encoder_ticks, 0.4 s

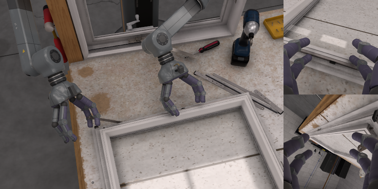R joints 43 95 -66 84 -48 17 13, 701 -638 146, 82 2 -57, -35 81 -47, 97, tips 22 -58 176, 22 58 176, -22 57 176, -22 -57 176. L joints 52 -13 -76 60 -10 -73 173, 767 -245 90, 85 2 -53, 5 -100 4, 96, tips 22 58 176, 22 -57 176, -22 -57 176, -22 57 176. Torso joints 656. Camera 1207 -642 1181, -45 21 -87, 46 89 -2
2539,3124,1301,3003,1507,2243,2193,97,22,-58,176,22,58,176,-22,57,176,-22,-57,176,2636,1900,1179,2736,1939,1216,4013,96,22,58,176,22,-57,176,-22,-57,176,-22,57,176,656

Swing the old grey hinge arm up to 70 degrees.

2570,3106,1338,3010,1510,2330,2091,96,22,-57,177,22,57,176,-22,57,176,-22,-57,176,2638,1892,1175,2719,1942,1216,4010,96,22,58,176,22,-57,176,-22,-57,176,-22,65,176,656
